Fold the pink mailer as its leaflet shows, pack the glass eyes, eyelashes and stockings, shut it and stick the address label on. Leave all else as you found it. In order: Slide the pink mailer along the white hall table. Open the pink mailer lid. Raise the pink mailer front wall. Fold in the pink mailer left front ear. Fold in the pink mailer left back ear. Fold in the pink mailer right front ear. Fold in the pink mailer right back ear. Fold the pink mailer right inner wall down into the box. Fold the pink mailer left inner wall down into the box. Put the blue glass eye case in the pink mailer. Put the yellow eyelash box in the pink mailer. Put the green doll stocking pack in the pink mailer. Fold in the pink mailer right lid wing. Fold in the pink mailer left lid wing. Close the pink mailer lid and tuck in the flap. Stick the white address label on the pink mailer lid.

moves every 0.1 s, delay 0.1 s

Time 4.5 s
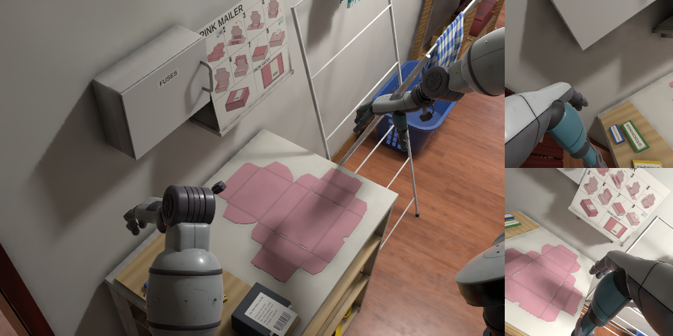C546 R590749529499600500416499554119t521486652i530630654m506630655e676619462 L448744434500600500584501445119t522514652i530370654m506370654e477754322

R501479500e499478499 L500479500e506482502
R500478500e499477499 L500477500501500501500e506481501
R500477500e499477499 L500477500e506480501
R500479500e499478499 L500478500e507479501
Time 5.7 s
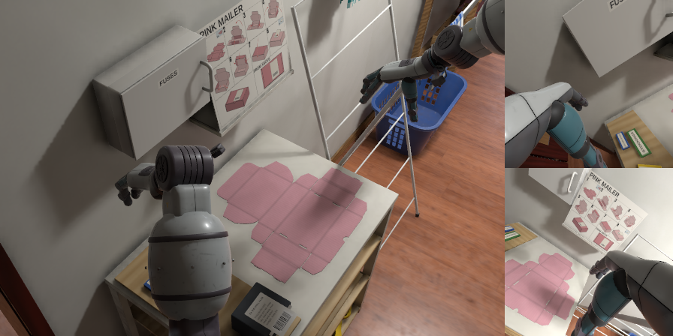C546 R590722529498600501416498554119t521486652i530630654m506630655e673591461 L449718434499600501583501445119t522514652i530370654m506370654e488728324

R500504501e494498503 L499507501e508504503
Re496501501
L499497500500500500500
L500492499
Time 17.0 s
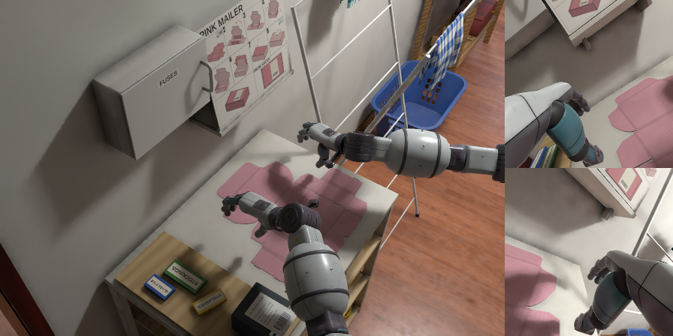C546 R547805572480593532450462578086t522505654i530611654m506612654e687766517 L494802491470593521576537446086t521495654i530389654m506388654e555770351

L494510503
L498503501
hold
hold
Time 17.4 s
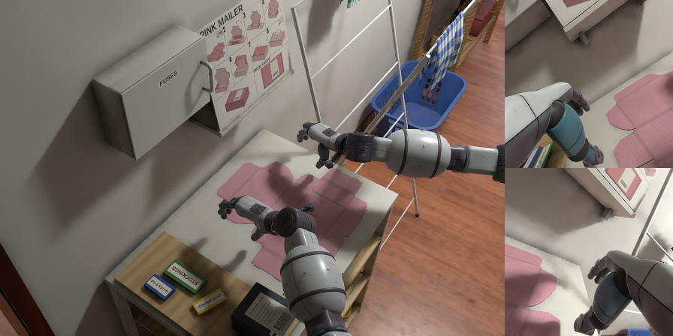C546 R547805572479592532450462578088t522504654i530613654m506613654e687766517 L492806492469593522576538446088t521496654i530387654m506388654e557771353

R501508500 L501508501
R502515500 L501516502
R502517500 L501519502
R500513501 L500514501
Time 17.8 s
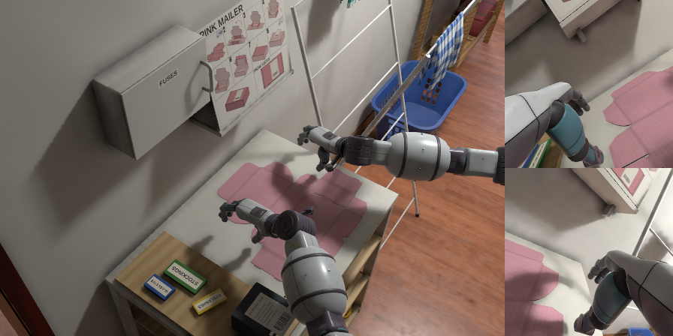C546 R548809572479593532450462578088t522504654i530613654m506613654e687767515 L493811493470593521576537446088t521496654i530387654m506388654e558772354

R500510501 L500510500
R500508499 L501508500
R501503496 L503504500
R502503493t500499499 L507503500t500500499
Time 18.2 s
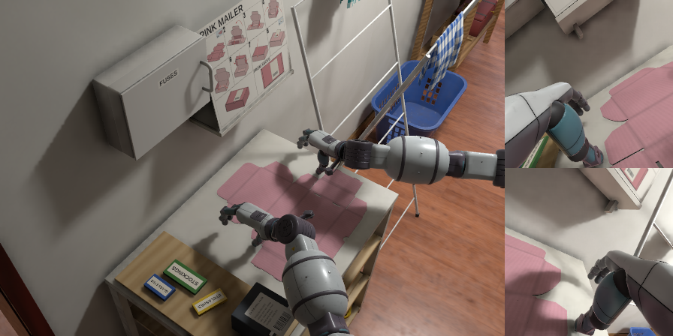C546 R548813572479592532450462578087t521505654i530613654m506613654e687768514 L493815493469593522576538447087t521495654i530387654m506388654e560773354

R504503489 L510502497t501502499
R507502486 L511502492e502503489
R510501484t500495500 L511501486t501505500
R511501483t500494500e514502498 L512501483
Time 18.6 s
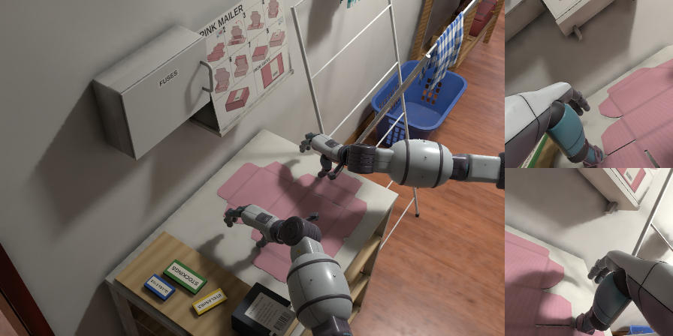C546 R550813567479593532450462578085t521507653i530613654m506613654e690769513 L497815490469593522576537446085t522493653i530387654m506388654e561774352

R513501480t500494500e516502498 L514502480t500505500
R515502478e518504496 L515502478t499505499
R517502476t501495499e519506495 L516502475t499505499
R518502475e519505494 L517502475t499506499
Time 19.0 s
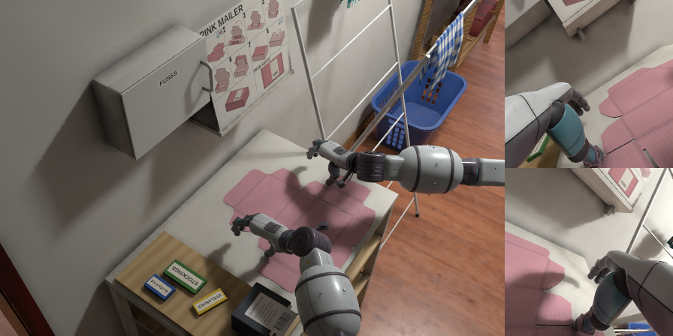C546 R556813558479592532450462578086t521505653i530613654m506613654e696771512 L503815482470593522576538447087t522495653i530387654m506388654e563776343

R517502474t500494499e519505494 L517502474
R517502474t500494500e518504494 L517502475t499506500
R517502475 L517502475
R516502477 L516502477t499505500
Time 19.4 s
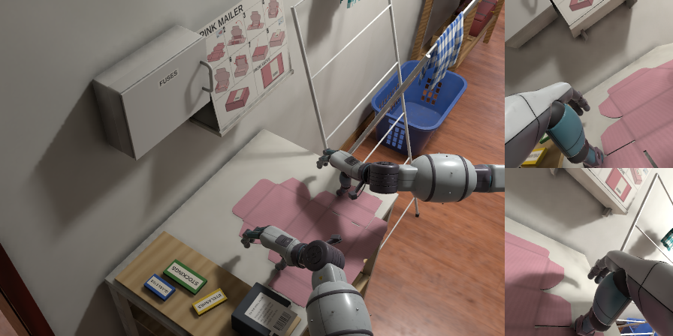C546 R564813547479592532450462578088t521503653i530613654m506613654e704773510 L510815471469593522576538447089t522497653i530387654m506388654e566777331

R514502479 L514503479t499504500
R512503482 L513503481
R510502485 L511503484e503498483
R508502488 L508503488
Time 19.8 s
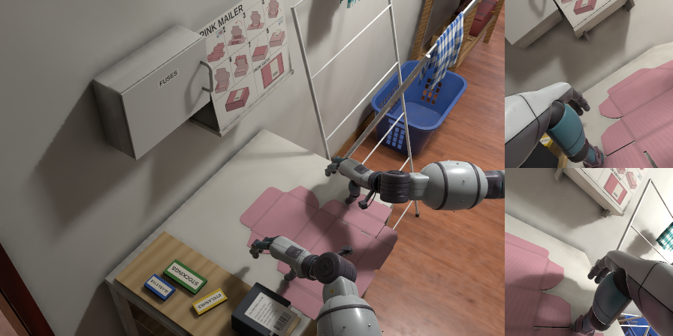C546 R569813539479592532450462578089t522503653i530613654m506613654e710774507 L517815462470593522576538447088t522496654i530387654m506388654e569778322

R505502493 L504503493t499505499
hold
Rt499496500
hold
R500501499 L500501499t499501500i500502500m500502500
